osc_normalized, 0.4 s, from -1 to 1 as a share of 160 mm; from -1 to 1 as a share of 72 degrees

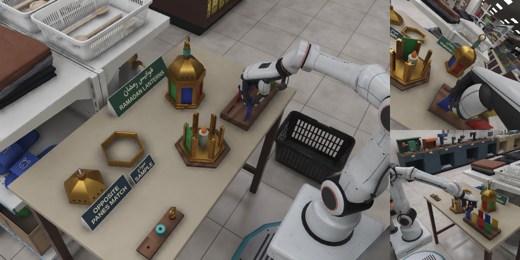R 486 -212 117, 0 0 -100, 100 0 0, 0, tips 22 55 176, 34 76 178, 9 76 178, -14 57 92, -30 56 83. Base. Camera 155 743 1059, 34 -57 -75, -83 -56 5

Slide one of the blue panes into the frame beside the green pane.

[0.003, -0.001, 0.058, 0.000, 0.000, 0.000, 1.00, 0.006, 0.014, -0.001, -0.003, -0.008, -0.003, 0.002, -0.019, -0.006, 0.001, 0.000, -0.026, 0.002, 0.005, -0.023, 0.000, 0.000, 0.000]
